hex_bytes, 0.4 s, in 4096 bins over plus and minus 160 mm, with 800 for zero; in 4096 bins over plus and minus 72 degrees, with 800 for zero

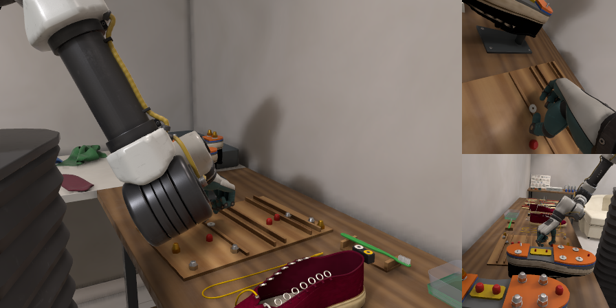R -51 382 894, 0 100 0, 47 0 88, 17, tips 17 24 107, 17 70 108, 7 44 74, -10 40 66, -21 39 59. Base. Camera 418, 0 24 97, 100 1 0

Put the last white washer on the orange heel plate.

80C81480A800800800D18800800800800800800800800800800800800800800800800800800
